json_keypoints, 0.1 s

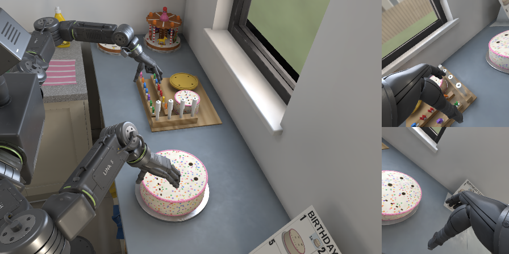R 462 -180 1182, 0 0 -100, 100 0 0, 81, tips 13 -10 103, 18 89 104, 3 90 105, -11 90 102, -24 88 86. L 476 389 1114, 0 -21 -98, -100 7 -1, 81, tips 13 11 103, 20 -89 104, 5 -90 105, -8 -33 56, -18 -33 51. Base. Camera 371 -753 1909, 20 72 -67, 98 -16 12
{"right": {"points": [461.8, -180.1, 1301.6, 411.6, -180.0, 1181.6, 512.2, -180.1, 1181.7], "thumb": [12.6, -10.4, 103.3], "index": [17.7, 89.0, 104.3], "middle": [3.3, 89.6, 105.3], "ring": [-10.5, 89.9, 102.2], "little": [-23.7, 87.8, 85.8]}, "left": {"points": [476.6, 414.3, 1231.3, 426.0, 392.3, 1113.4, 526.4, 385.5, 1114.6], "thumb": [12.7, 10.6, 103.2], "index": [19.7, -89.0, 104.3], "middle": [5.3, -89.5, 105.2], "ring": [-8.4, -33.4, 55.6], "little": [-17.6, -32.6, 50.6]}, "base": [0.0, 0.0, 0.000]}

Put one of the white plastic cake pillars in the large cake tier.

{"right": {"points": [461.7, -180.1, 1301.6, 411.5, -180.1, 1181.5, 512.1, -180.3, 1181.6]}, "left": {"points": [497.4, 392.5, 1229.0, 446.1, 380.6, 1110.0, 544.8, 361.3, 1111.9], "thumb": [12.6, 10.3, 103.3], "index": [19.2, -89.0, 104.2], "middle": [4.8, -89.5, 105.3], "ring": [-8.5, -33.4, 55.5], "little": [-17.4, -32.4, 50.5]}, "base": [0.0, -0.1, 0.000]}
